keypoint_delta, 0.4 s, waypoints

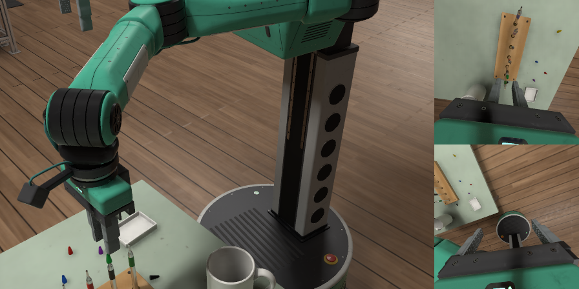R -274 289 871, 0 100 0, -55 0 84, 110. L -166 499 485, -1 100 -1, -69 0 73, 25. Camera 675, 0 56 83, 100 0 0

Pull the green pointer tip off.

R500500500 L498543501
